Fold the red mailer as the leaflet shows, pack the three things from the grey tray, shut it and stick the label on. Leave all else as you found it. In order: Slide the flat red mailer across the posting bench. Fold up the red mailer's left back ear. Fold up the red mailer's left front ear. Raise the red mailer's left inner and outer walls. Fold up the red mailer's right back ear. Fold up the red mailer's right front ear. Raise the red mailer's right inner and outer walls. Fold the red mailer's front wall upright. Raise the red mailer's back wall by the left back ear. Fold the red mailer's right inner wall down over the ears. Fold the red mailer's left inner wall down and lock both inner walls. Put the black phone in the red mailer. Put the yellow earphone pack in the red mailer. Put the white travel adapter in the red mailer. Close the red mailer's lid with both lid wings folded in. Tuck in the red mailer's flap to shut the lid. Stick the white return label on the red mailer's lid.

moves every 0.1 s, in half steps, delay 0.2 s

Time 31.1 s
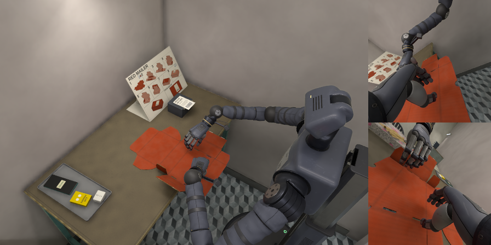C547 R525789481471594483433467434048t515515624i521578626m504578625r488578622l473580609e630757511 L536786435509596525469527409029t515475624i521432625m504430625r488429622l473427609e533754325

R503498581486514530500
R500498571486514530500
R497500556486512530500
R493502536488512527500 L500500500
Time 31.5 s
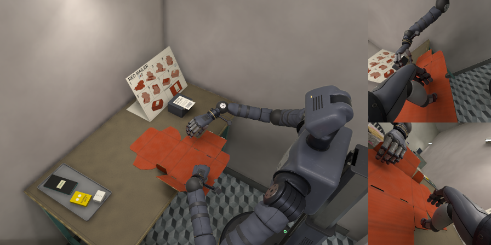C547 R525788498451584478435448444048t515516624i521578626m504578625r488578622l473580609e640762509 L537794432508597525469526409032t515477625i521430626m504430626r488429622l473427609e537756321

R488508523488514527500 L500506500
R488520514488516529500 L500518500
R490528509491514526500e488530456 L499530498
R495520504496508514500 L497536499
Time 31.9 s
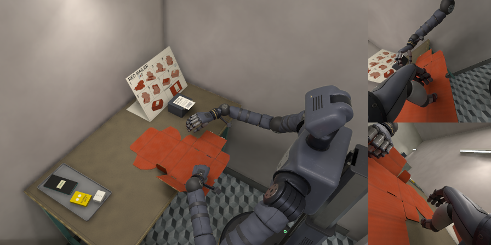C547 R523788507430567476445427459048t515516624i521578626m504578625r488578622l473580609e640769502 L537795432508597525469526409032t515477625i521430626m504430626r488429622l473427609e537756322

R495506497 L497532499
R489500485
R483500472 L500504500
R480500469 Lt500501500
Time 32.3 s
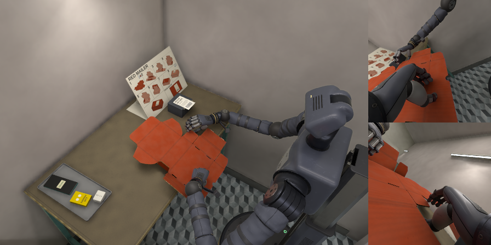C547 R521791508422559478450421464047t515516624i521578626m504578625r488578622l473580609e638773496 L537802432508597524469526409032t515476625i521430626m504430626r488429622l473427609e539758322

R483500474 L498490501498500501500
R491500484 L497458503492504502500
R497500497 L492440509487508504500
L476460516485510505500
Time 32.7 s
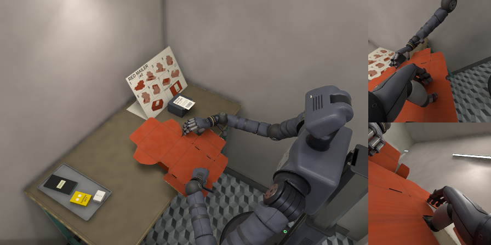C547 R517791502423559478450421464047t515516624i521578626m504578625r488578622l473580609e636774493 L537800432508597523468524408032t515477625i521430626m504430626r488429622l473427609e539758322

L454488527485510507500
L428500538485512507500
L413500544485512507500
L420500540485512507500
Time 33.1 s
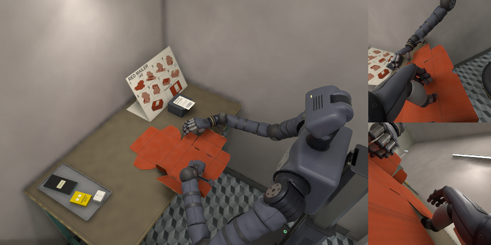C547 R517791502423559478450421464047t515516624i521578626m504578625r488578622l473580609e636774493 L529793436505599512460512409032t515477625i521430626m504430626r488429622l473427609e531755331

L442504529485510507500
L471508515491506505500
L491516505
Rt499499500 L499528498
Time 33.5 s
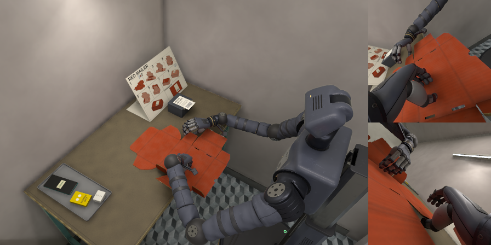C547 R517791502423559478450421464047t515516624i521578626m504578625r488578622l473580609e636774493 L513794444501600500453501412032t515477625i521430626m504430626r488429622l473427609e524752348

L501530497
Rt500499500 L501524497
Lt500499500m500499500
L499524498
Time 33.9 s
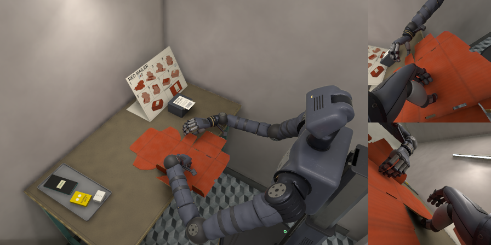C547 R517791502423559478450421464048t514515624i521578626m504578625r488578622l473580609e636774493 L513796444500600501452500412032t515478624i521430625m504430626r488429622l473427609e525752350

hold
Li500499500
Lm499499500
R494504502t501501500 Lt500498500
Li500499500
hold
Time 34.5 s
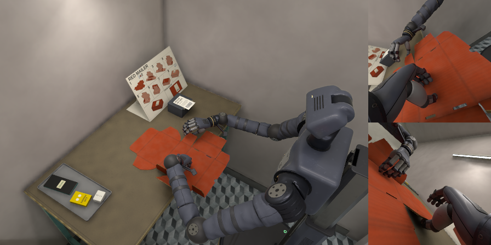C547 R517791502422559478450421464048t515515624i521578626m504578625r488578622l473580609e636774493 L513796444500600500452500412033t515478624i521430625m504430625r488429622l473427609e524752350

Rt500501500 Lm500499500
hold
Lt500494499i500502500m501501500
R492488494499494492500 Lt501489498i500504499m501503499
R484466484500486479500 Lt501488498i500505499
R476454472502482472500t501502500
R468456458503484470500 Lt500490498m500501500
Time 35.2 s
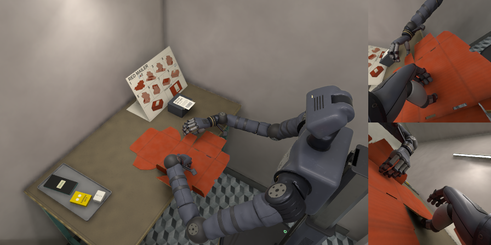C547 R517790501424561476449423463048t515515624i521578626m504578625r488578622l473580609e636773494 L513796444499600500452500412032t515478624i521430625m504430625r488429622l473427609e524752350

R460472448501486470500e455454537 Lt500493499i500500501
R456490441500488473500 Lt500495500i500499501m500499501
R457508444500492479500 Lt500496500i500498501
R463520449498494488500 Lt500496500
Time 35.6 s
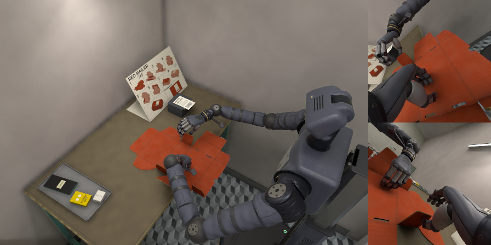C547 R511782491443576469439436454048t514515624i521578626m504578625r488578622l473580609e628763505 L513796444499600500452499412027t516475624i521434624m504432624r488429622l473427609e524752350

R471532461498496492500t502503500 Lt500497500i500497501
R477542474 Lt499498500i500496501m500498500
R494508496 Lt499499500
R516454518t501500500
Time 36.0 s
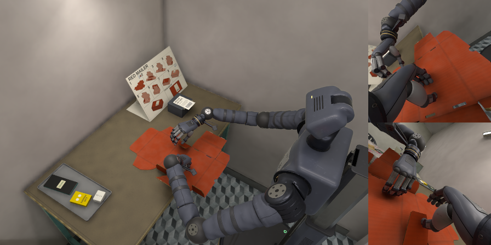C547 R504786480454582466434443452047t515516624i521578626m504578625r488578622l473580609e618760502 L513796444499600500452499412027t516476624i521435624m504432625r488429622l473427609e524752350

R546428532
R571436532t499499500e574482554
R586460525500500500500t499498500e586488546
R591484515e592496531
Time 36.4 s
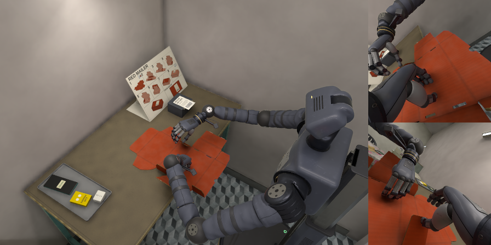C547 R508779482454582466434443452046t516518624i521578626m504578625r488578622l473580609e622759506 L513796444499600500452500412028t516476624i521435624m504430625r488429622l473427609e524752350

R592504506e597502521
R597518501e601502514
R599526494e602498505
R595532489e600494497
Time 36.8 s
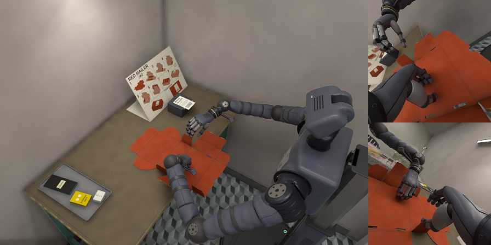C547 R528774485453582467434443452047t516516624i521578626m504578625r488578622l473580609e643757514 L513796444499600500452500412029t516476624i521435624m504430625r488429622l473427609e524752350

R589540482
R583550478
R575562478
R567574479
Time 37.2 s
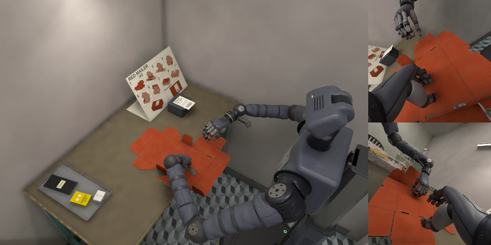C547 R550780482453582467434443452047t515516624i521578626m504578625r488578622l473580609e665756514 L513796444499600500452500412029t516476624i521435624m504430625r488429622l473427609e524752350

R539574479
R506564479
R483534474
R475498468e479504507
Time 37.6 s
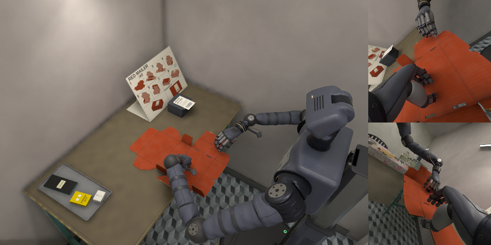C547 R565795477453582466434442452047t515516624i521578626m504578625r488578622l473580609e679759507 L513796444499600500452500412029t515476624i521435624m504430625r488429622l473427609e524752350

R476462472e483486524 Lt500498500
R483436478e487474531
R479432473t500502500e480476529
R471442461 Lt500497500
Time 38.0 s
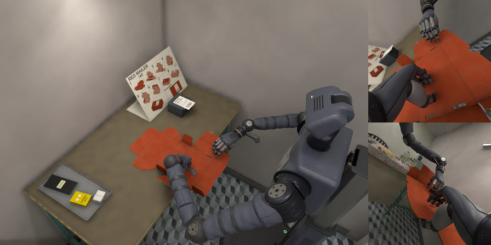C547 R561795471454582466434443451049t515514624i521578626m504578625r488578622l473580609e675760507 L513796444499600500452500412029t515477624i521435624m504430625r488429622l473427609e524752350

R463462451t500503500
R457484444
R459504444
R463518449t501503500
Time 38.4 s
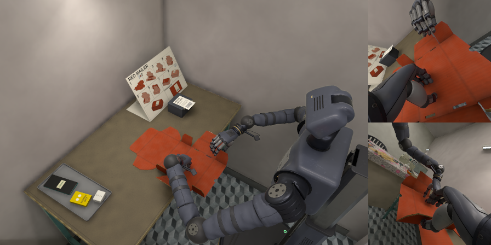C547 R555783462454582467434443451049t515514624i521578626m504578625r488578622l473580609e668758512 L513796444499600500452500412029t516477624i521435624m504430625r488429622l473427609e524752350

R468530460t501503500
R476540470t501503500
R492508496
R511454528
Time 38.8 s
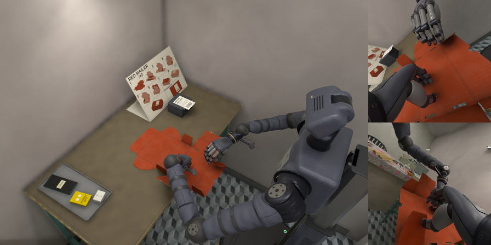C547 R548786451454582466434443451047t515516624i521578626m504578625r488578622l473580609e659765507 L513796444499600500452500412029t516476624i521435624m504430625r488429622l473427609e524752350

R522428556
R528434573t500499500
R529460583t500498500
R531488589
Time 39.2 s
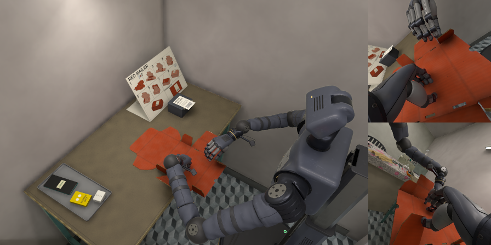C547 R549779455454582467434443452045t515518624i521578626m504578625r488578622l473580609e661761510 L513796444499600500452500412029t516476624i521435624m504430625r488429622l473427609e524752350

R530510593
R530524595
R530534593
R529540590
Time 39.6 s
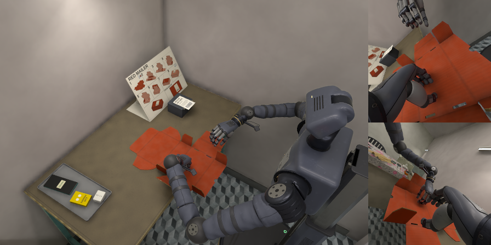C547 R556774472454582467434443451047t515516624i521578626m504578625r488578622l473580609e671751516 L513796444499600500452500412029t516476624i521435624m504430625r488429622l473427609e524752350

R526550582
R526562574
R518574555
R508580533
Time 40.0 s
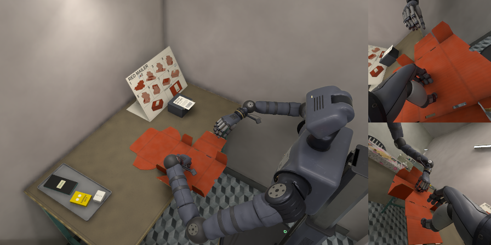C547 R564783494453582466434442452047t515516624i521578626m504578625r488578622l473580609e677752513 L513796444499600500452500412029t516476624i521435624m504430625r488429622l473427609e524752350

R492564501
R476536472
R473498467
R476466478e492488515
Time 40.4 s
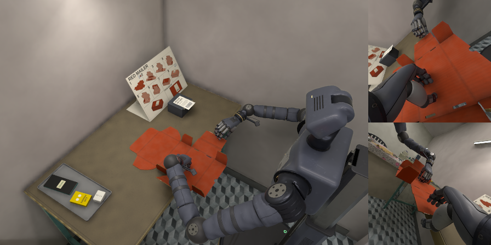C547 R566798501453582466434442452047t515516624i521578626m504578625r488578622l473580609e676759509 L513796444499600500452500412029t516476624i521435624m504430625r488429622l473427609e524752350

R477440488500498500500e491474526
R474422490500494500500
R464414484500490500500
R453414477500488500500
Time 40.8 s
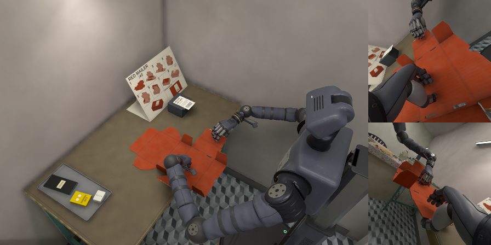C547 R561792495454582466434442451048t515515624i521578626m504578625r488578622l473580609e673757511 L513796444499600500452499412029t516476624i521435624m504430625r488429622l473427609e524752350

R445420467499484498500
R442428456501482496500t500502500
R439444442504482494500
R440460431506482494500
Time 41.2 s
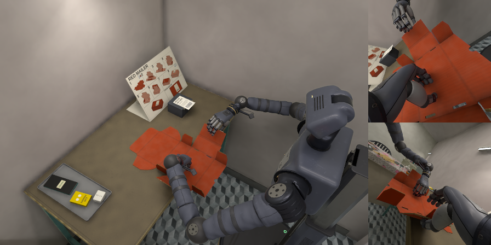C547 R552773490458582462439443445049t515514624i521578626m504578625r488578622l473580609e663753517 L513796444499600500452499412029t516476624i521435624m504430625r488429622l473427609e524752350

R439476421508486493500t499503500e410492501
R439490414510490493500
R440506416512494490500
R443518420513498488500
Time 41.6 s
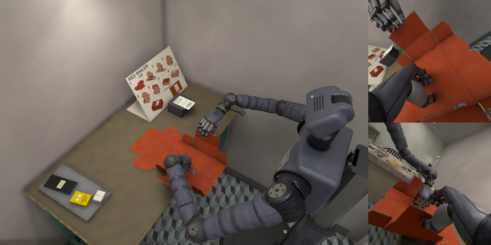C547 R540763474467586461444449434048t515515625i521578626m504578625r488578622l473580609e643752518 L513796444499600500452500412029t516476624i521435624m504430625r488429622l473427609e524752350

R462490432513504489500
R484444449513510489500
R497442472508510493500t501502500
R501474491t501501500
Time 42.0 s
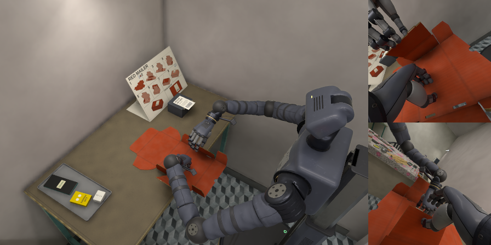C547 R529763457475592470442461429047t514516625i521578626m504578625r488578622l473580609e625750515 L513796444499600500452500412029t516476624i521435624m504430625r488429622l473427609e524752350

R499498503t501499500
hold
hold
Rt500499500
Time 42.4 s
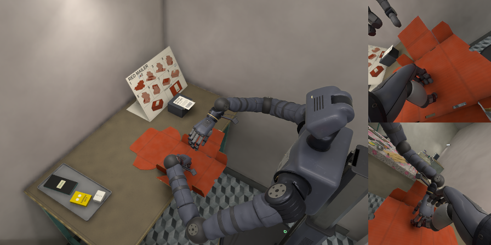C547 R529755453477594475437466430046t515517625i521578626m504578625r488578622l473580609e621745516 L513796444499600500452500412029t516476624i521435624m504430625r488429622l473427609e524752350

R506506498500504500500t500494500i500505500m500505500r500505500l500505500
R535518485498518501500
R563532474495528504500
R569540474494532506500
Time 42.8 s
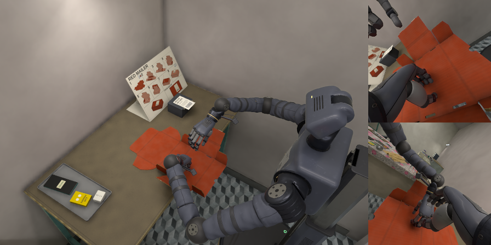C547 R530756453476594475437465431049t515515625i521579626m504579625r488580622l473582609e622746516 L513796444499600500452500412029t516476624i521435624m504430625r488429622l473427609e524752350

R564546475493534504500
R557550480493534504500
R548554485493534504500
R539558492494534506500
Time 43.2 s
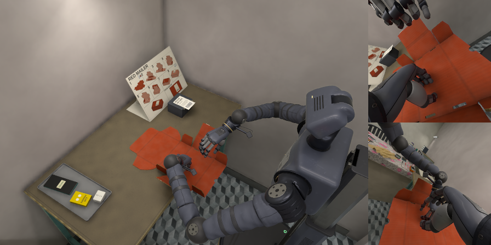C547 R544764447468592478423461449057t515511625i521583626m504583625r488583622l473585609e639754516 L513796444499600500452500412029t516476624i521435624m504430625r488429622l473427609e524752350

R535564497494532508500
R532572502497532509500
R531580505497532511500
R525584507497532511500
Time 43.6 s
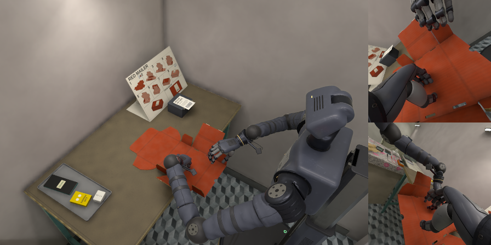C547 R553774444459589481416455470057t515511625i521583626m504583625r488583622l473585609e658767504 L513796444499600500452500412029t516476624i521435624m504430625r488429622l473427609e524752350

R516582512497528511500
R499572515500518506500
R482556516501508502500
R473530519 Lt500498500
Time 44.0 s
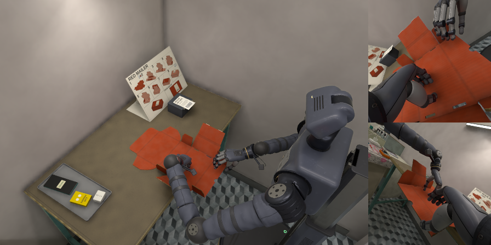C547 R559793446447584490416446494057t515511625i521583626m504583625r488583622l473585609e679776483 L513796444499600500452500412029t516476624i521435624m504430625r488429622l473427609e524752350

R471500520499500498500
R476468518498500494500
R474442517496502489500
R466434519493504479500
